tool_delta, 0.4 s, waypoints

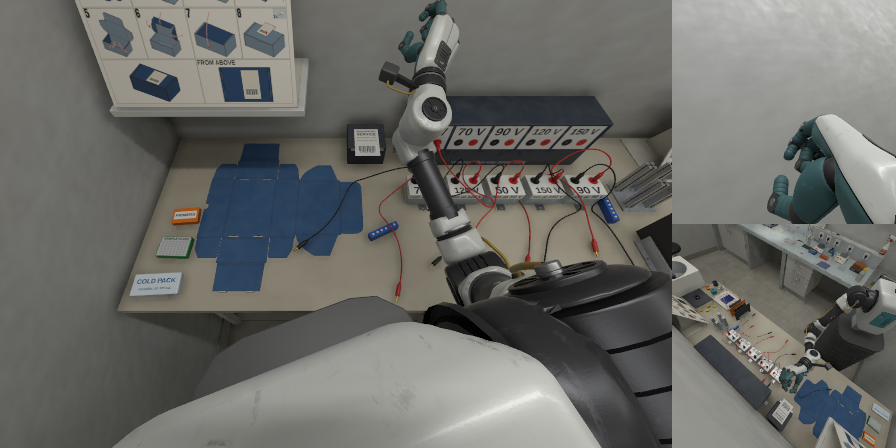R 156 293 621, -26 20 95, 58 -75 32, 10, tips 17 29 106, 18 65 108, 7 44 74, -10 41 66, -21 39 60. Base. Head -20 60. Camera 714, 0 87 49, 100 0 0

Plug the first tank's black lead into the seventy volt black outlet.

R570404503529529461499t500501500i500500500m500500499l500500499 B500500500
